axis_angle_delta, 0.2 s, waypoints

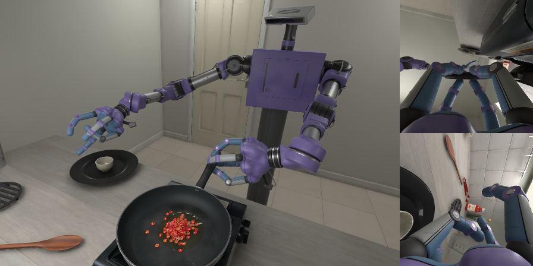R 736 -696 1086, 92 -19 -34, 10 -73 67, 1, tips 0 34 122, 62 0 179, 0 55 179, -110 0 179. L 693 -218 1077, -21 -89 -39, 60 20 -78, 28, tips 0 23 178, 24 1 177, -1 -24 177, -25 0 177. Camera 1289 -127 1449, -88 -22 -41, -26 96 5

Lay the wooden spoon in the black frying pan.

right position: 0.0 0.0 0.0; gripper: 0.0; thumb: 0.0 0.0 -0.1; index: 0.0 0.0 0.0; middle: 0.0 0.0 0.0; ring: 0.0 0.0 0.0
left position: 0.0 0.0 0.1; rotation: 0.61 -0.64 -0.46 0.3; gripper: 1.4; thumb: 0.0 -1.0 -0.5; index: -0.5 -0.3 -0.2; middle: 0.7 0.6 -0.3; ring: 0.7 0.8 -0.3
